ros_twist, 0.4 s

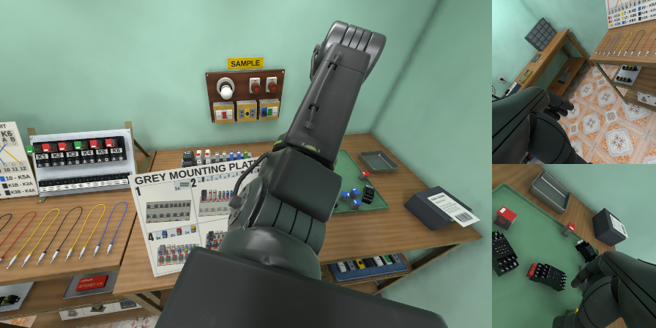R -63 -676 908, 9 9 -99, -100 -3 -10, 27, tips 13 12 105, 13 67 106, 5 37 62, -8 34 55, -18 33 50. L 507 257 1161, 0 0 -100, -100 0 0, 81, tips 13 10 103, 18 -89 104, 3 -90 105, -11 -90 102, -24 -88 86. Base. Head -75 43. Camera 73 -81 1407, 19 -71 -68, -97 -26 0

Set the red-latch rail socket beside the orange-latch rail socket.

right_twist: {linear: {x: -0.090, y: -0.026, z: -0.089}, angular: {x: -0.17, y: 0.09, z: 0.53}}
right_gripper: {position: 0.027}
right_thumb: {thumb_x: 0.000, thumb_y: 0.000, thumb_z: 0.000}
right_index: {index_x: 0.000, index_y: 0.000, index_z: 0.000}
right_middle: {middle_x: 0.000, middle_y: 0.000, middle_z: 0.000}
right_ring: {ring_x: 0.000, ring_y: 0.000, ring_z: 0.000}
right_little: {little_x: 0.000, little_y: 0.000, little_z: 0.000}
left_twist: {linear: {x: 0.000, y: 0.001, z: 0.000}, angular: {x: 0.00, y: 0.00, z: 0.00}}
left_gripper: {position: 0.081}
left_thumb: {thumb_x: 0.000, thumb_y: 0.000, thumb_z: 0.000}
left_index: {index_x: 0.000, index_y: 0.000, index_z: 0.000}
left_middle: {middle_x: 0.000, middle_y: 0.000, middle_z: 0.000}
left_ring: {ring_x: 0.000, ring_y: 0.000, ring_z: 0.000}
left_little: {little_x: 0.000, little_y: 0.000, little_z: 0.000}
cmd_vel: {linear: {x: 0.000, y: 0.000}, angular: {z: 0.000}}
head: {pan: 0.00, tilt: 0.00}
